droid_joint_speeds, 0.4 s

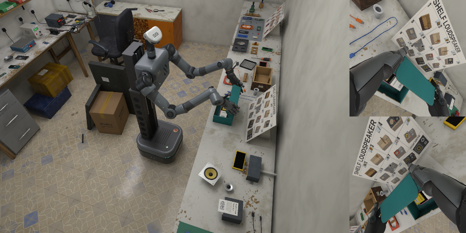R joints 42 13 -13 88 45 -79 109, 700 -2 1042, 12 96 -25, 56 -28 -78, 29, tips 58 103 74, 33 143 97, 6 154 99, -22 148 92. L joints 36 12 1 96 40 -88 104, 692 118 1046, 24 -93 -27, -52 -36 77, 28, tips 59 -103 74, 33 -141 99, 6 -155 99, -22 -147 93. Torso joints 658. Base. Camera 810 -1252 2260, -28 59 -76, 92 38 -5

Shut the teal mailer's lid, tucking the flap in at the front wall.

[-0.35, -0.02, -0.11, 0.40, -0.24, 0.27, -0.07, 0.71, 0.000, 0.000, 0.000, 0.000, 0.000, 0.000, 0.000, 0.001, 0.001, 0.001, -0.005, 0.004, -0.37, 0.06, -0.19, 0.40, -0.06, 0.39, -0.05, 0.71, 0.000, 0.000, 0.000, 0.000, 0.000, 0.000, 0.000, 0.003, 0.001, 0.002, 0.005, 0.007, 0.000, 0.000, 0.000, 0.000]
